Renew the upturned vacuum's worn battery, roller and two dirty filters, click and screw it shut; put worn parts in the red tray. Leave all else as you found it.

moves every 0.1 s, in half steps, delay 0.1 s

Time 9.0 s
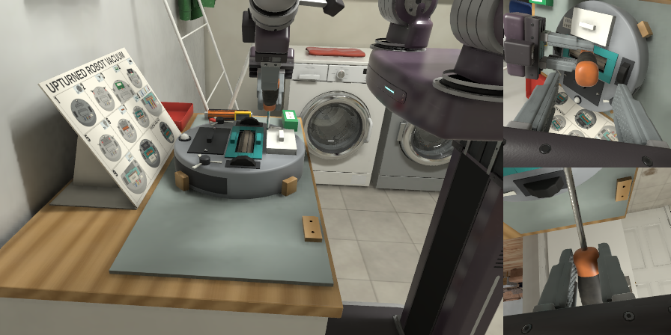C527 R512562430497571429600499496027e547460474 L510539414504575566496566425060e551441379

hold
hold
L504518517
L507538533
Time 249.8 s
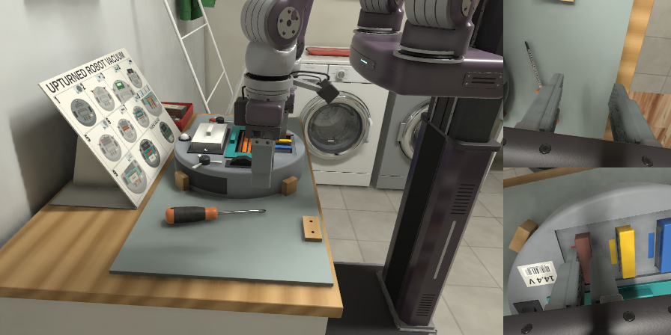C527 R523594468500600500495500400013e543472486 L507573377500600501486501401052e542460401

hold
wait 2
R501474502
R501446502
R502428503
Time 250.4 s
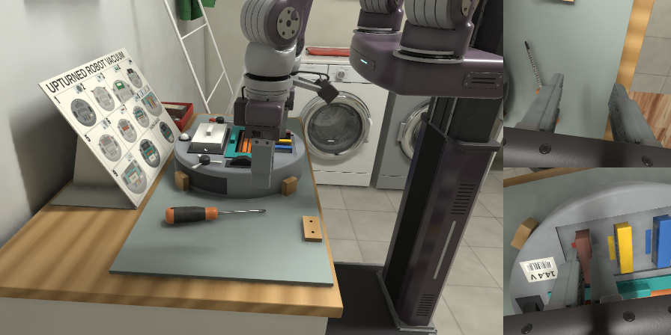C527 R522589467499600499495499400013e545468488 L507573377500600501486501401052e542460401

R495422510
R472428537498500501500
R446442563498500504500
R430466583499502506500
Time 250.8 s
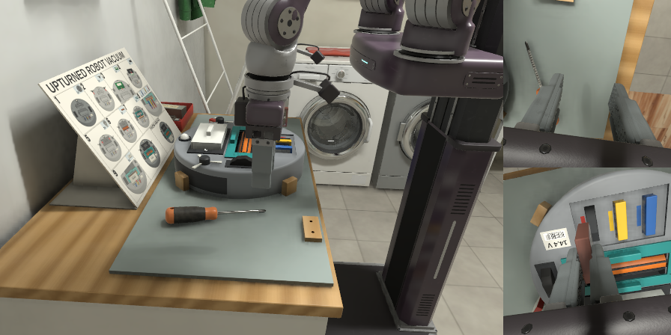C527 R516574474498600498496498400013e547457497 L507573377500600501486501401052e542460401

R421486591500502507500
R417496593501502509500
R418498595501502509500
R417498596502502511500
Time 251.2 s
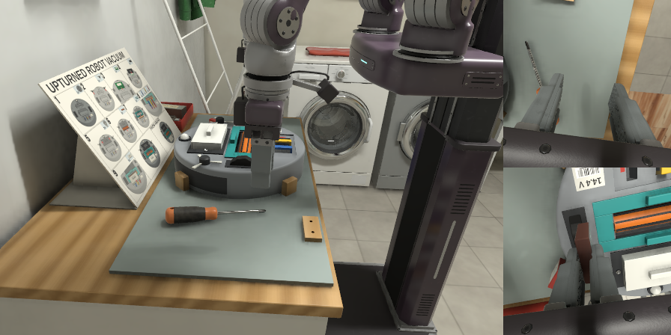C527 R498573493493600497494496400013e540458509 L507573377500600501486501401052e542460401

R417498596502500511500
R418498595504500509500
R418500595504502509500
R417502596504502509500
